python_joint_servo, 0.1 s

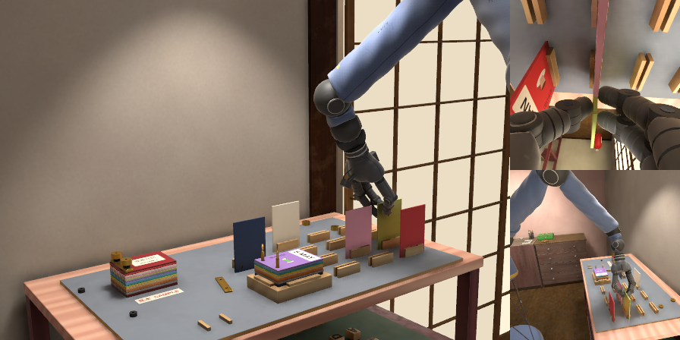R joints -9 126 -37 103 -64 9 144, 324 -948 124, -36 -35 -87, 70 -72 0, 4, tips 0 -14 177, 15 12 178, -15 13 178. Torso joints 617. Base. Camera 377 673 552, 17 -97 -20, -99 -17 -2
arm.servo_j([-0.153, 2.192, -0.640, 1.795, -1.117, 0.152, 2.509])
arm.gripper.move(0.004)
arm.move_thumb(0.000, -0.014, 0.177)
arm.move_index(0.015, 0.012, 0.178)
arm.move_middle(-0.015, 0.013, 0.178)
torso.move(0.617)
base.move(0.000, 0.000, 0.000)

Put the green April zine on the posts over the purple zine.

arm.gripper.move(0.000)
arm.move_thumb(0.000, -0.011, 0.177)
arm.move_index(0.015, 0.008, 0.178)
arm.move_middle(-0.015, 0.010, 0.178)
